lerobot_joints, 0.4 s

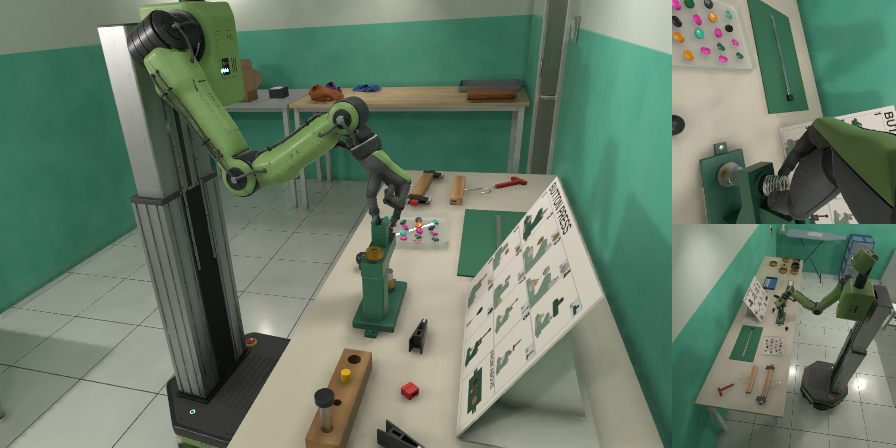R joints 28 2 96 -95 -48, 584 -200 181, 3 -47 -88, 77 58 -28, 8, tips 17 30 125, 16 63 126, 7 45 63, -10 43 56. Torso joints 818. Base. Camera 832 -1057 574, -35 84 -41, 93 36 -6
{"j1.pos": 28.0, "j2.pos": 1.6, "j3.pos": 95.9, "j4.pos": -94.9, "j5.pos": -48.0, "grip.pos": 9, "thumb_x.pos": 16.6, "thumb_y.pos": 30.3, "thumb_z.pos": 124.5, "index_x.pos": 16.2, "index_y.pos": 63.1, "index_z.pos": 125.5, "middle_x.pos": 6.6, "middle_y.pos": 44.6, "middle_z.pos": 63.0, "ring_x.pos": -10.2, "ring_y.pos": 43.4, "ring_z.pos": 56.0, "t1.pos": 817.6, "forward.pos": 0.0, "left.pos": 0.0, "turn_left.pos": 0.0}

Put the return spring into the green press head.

{"j1.pos": 27.8, "j2.pos": 1.6, "j3.pos": 95.7, "j4.pos": -94.3, "j5.pos": -47.9, "grip.pos": 0, "thumb_x.pos": 18.1, "thumb_y.pos": 45.4, "thumb_z.pos": 120.4, "index_x.pos": 18.0, "index_y.pos": 48.7, "index_z.pos": 120.7, "middle_x.pos": 6.5, "middle_y.pos": 44.6, "middle_z.pos": 62.9, "ring_x.pos": -10.2, "ring_y.pos": 43.5, "ring_z.pos": 56.0, "t1.pos": 817.6, "forward.pos": 0.0, "left.pos": 0.0, "turn_left.pos": 0.0}
